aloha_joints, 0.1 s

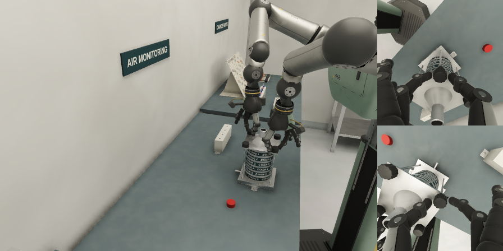R joints 119 22 -124 119 -53 14 -99, 440 -75 192, -3 9 -100, 21 -97 -9, 31, tips 0 -25 145, 23 94 136, 0 24 147, -23 98 133. L joints 111 25 -112 130 -64 4 34, 382 67 191, 2 -8 -100, 93 36 -1, 29, tips 0 24 145, 23 -88 140, 0 -23 146, -23 -90 139. Torso joints 780. Base. Camera 721 896 681, -2 -90 -43, -100 3 -1
[1.934, 0.444, -1.951, 2.269, -1.119, 0.072, 0.591, 0.23, 0.000, 0.024, 0.145, 0.023, -0.088, 0.140, 0.000, -0.023, 0.146, -0.023, -0.090, 0.139, 2.070, 0.387, -2.167, 2.068, -0.926, 0.250, -1.729, 0.24, 0.000, -0.025, 0.145, 0.023, 0.094, 0.136, 0.000, 0.024, 0.147, -0.023, 0.098, 0.133, 0.780, 0.000, 0.000, 0.000]

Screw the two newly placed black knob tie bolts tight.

[1.917, 0.449, -1.928, 2.270, -1.144, 0.069, 1.073, 0.23, 0.000, 0.024, 0.145, 0.023, -0.100, 0.131, 0.000, -0.023, 0.147, -0.023, -0.101, 0.130, 2.116, 0.354, -2.221, 2.070, -0.870, 0.274, -2.191, 0.24, 0.000, -0.025, 0.145, 0.023, 0.102, 0.130, 0.000, 0.024, 0.147, -0.023, 0.102, 0.129, 0.779, 0.000, 0.000, 0.000]
